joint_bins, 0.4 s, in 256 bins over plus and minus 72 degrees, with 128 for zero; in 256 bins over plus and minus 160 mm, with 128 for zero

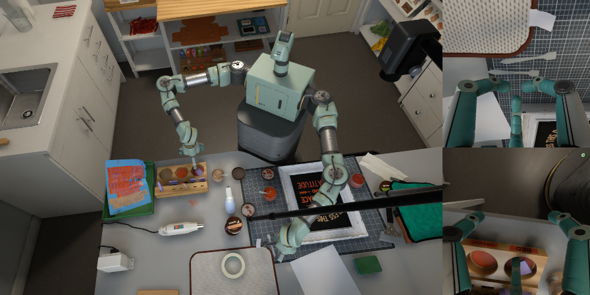R joints 93 50 -109 113 -125 96 109, 441 -280 29, -3 -10 -99, -25 96 -9, 118, tips 0 -67 147, 58 34 147, -58 33 147. L joints 88 34 -100 52 -113 96 -125, 632 343 35, 0 0 -100, -39 -92 0, 21, tips 0 18 133, 16 -9 132, -16 -9 132. Torso joints 264. Base. Camera 945 308 1280, -43 -33 -84, -52 85 -7

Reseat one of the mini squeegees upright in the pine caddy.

128 126 128 127 128 128 129 212 128 128 128 128 128 128 127 129 127 128 128 128 128 128 128 128 37 128 128 128 128 128 128 128 128 128 128 128 128 128
